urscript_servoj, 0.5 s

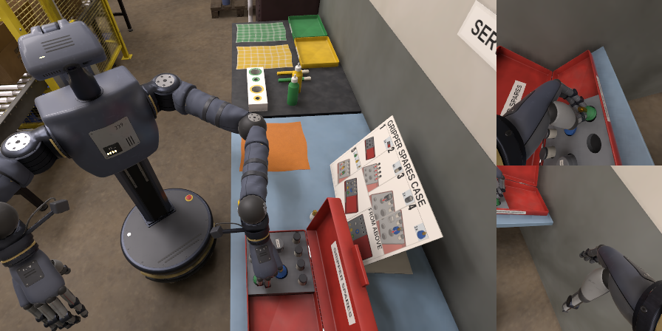R joints 83 57 -54 117 69 -97 51, 515 -250 239, 0 0 -100, 100 0 0, 96, tips 15 -12 123, 21 106 124, 4 106 125, -13 107 122, -28 104 102. L joints 81 30 -80 72 65 -59 25, 702 134 68, 0 0 -100, -94 34 0, 4, tips 15 -36 124, 24 -57 125, 6 -54 125, -10 -43 56, -22 -42 51. Torso joints 616. Base. Camera 897 -18 880, -52 35 -78, 60 80 -4
servoj([1.4482, 0.9991, -0.9481, 2.0417, 1.1999, -1.6925, 0.8933]) # right
rq_move(0) # right
set_thumb([0.015, -0.012, 0.123]) # right
set_index([0.021, 0.106, 0.124]) # right
set_middle([0.004, 0.106, 0.125]) # right
set_ring([-0.013, 0.107, 0.122]) # right
set_little([-0.028, 0.104, 0.102]) # right
servoj([1.4055, 0.5238, -1.3901, 1.2610, 1.1419, -1.0242, 0.4428]) # left
rq_move(244) # left
set_thumb([0.015, -0.036, 0.124]) # left
set_index([0.024, -0.057, 0.125]) # left
set_middle([0.006, -0.054, 0.125]) # left
set_ring([-0.010, -0.043, 0.056]) # left
set_little([-0.022, -0.042, 0.051]) # left
set_torso([0.616])
set_base([0.000, 0.000, 0.0000])

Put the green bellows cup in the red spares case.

servoj([1.3839, 0.5205, -1.3935, 1.2538, 1.1270, -1.0035, 0.4451]) # left
rq_move(255) # left
set_thumb([0.017, -0.049, 0.120]) # left
set_index([0.022, -0.048, 0.121]) # left
set_middle([0.006, -0.050, 0.123]) # left
set_base([0.000, 0.000, 0.0002])
